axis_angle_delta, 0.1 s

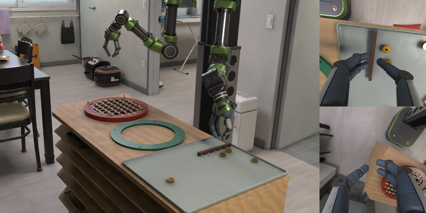R 380 -401 1073, 0 0 -100, -50 87 0, 17, tips 0 -17 146, 12 16 146, -12 16 146. L 419 592 912, 0 0 -100, 0 100 0, 17, tips 0 18 146, 12 -16 146, -12 -16 146. Base. Camera 1502 1634 1527, -56 -76 -32, -81 58 3

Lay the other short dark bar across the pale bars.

right position: 0.0 0.0 0.0; gripper: 1.7; thumb: 0.0 0.0 0.0; index: 0.0 0.0 0.0; middle: 0.0 0.0 0.0
left position: 2.6 0.0 -1.7; gripper: 2.1; thumb: 0.0 0.2 0.0; index: 0.0 -0.3 0.0; middle: 0.0 -0.2 0.0
base: 0.0 0.0 0.0
